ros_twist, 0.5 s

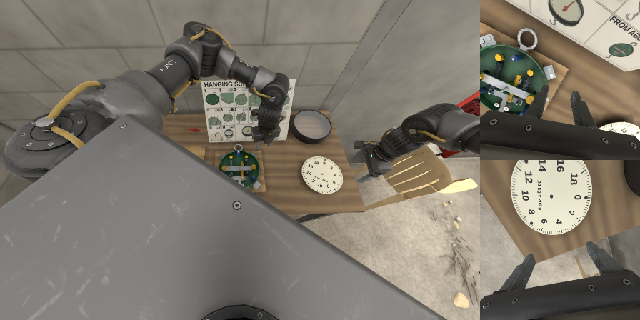R 595 -216 127, 0 0 -100, 90 44 0, 93. L 483 173 107, 0 0 -100, 78 -63 0, 40. Base. Head 34 63. Camera 102 36 726, 37 26 -89, 56 -83 0

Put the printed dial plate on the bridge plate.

right_twist: {linear: {x: 0.000, y: 0.000, z: -0.053}, angular: {x: 0.00, y: 0.00, z: 0.00}}
right_gripper: {position: 0.080}
left_twist: {linear: {x: 0.013, y: -0.120, z: -0.025}, angular: {x: 0.00, y: 0.01, z: 0.67}}
left_gripper: {position: 0.080}
cmd_vel: {linear: {x: 0.000, y: 0.000}, angular: {z: 0.000}}
head: {pan: 0.00, tilt: 0.00}
